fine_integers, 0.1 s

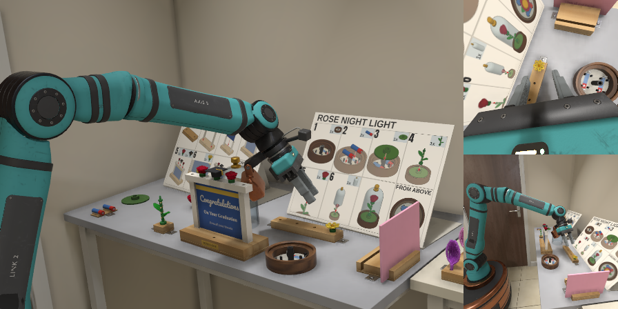R 850 -171 119, 28 -47 -84, -86 -51 0, 45. Camera -245 -1061 595, 67 70 -25, 71 -70 -9
85017,-17066,11938,24097,-13655,7196,4550

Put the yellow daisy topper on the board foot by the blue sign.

85622,-17033,9767,24100,-13220,7586,4550
